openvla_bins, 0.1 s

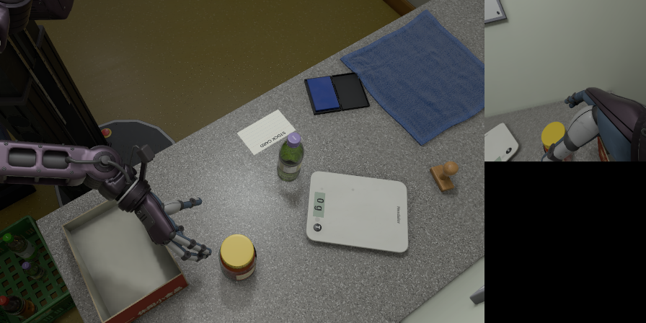R -75 117 804, 80 17 58, 17 85 -49, 81, tips 13 -11 103, 20 89 104, 5 90 105, -8 34 56, -18 32 50. Camera 958, -1 -46 -89

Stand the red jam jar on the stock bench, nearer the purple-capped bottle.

132 136 135 129 124 133 255 128 128 128 128 128 128 128 128 128 128 128 128 128 128 128
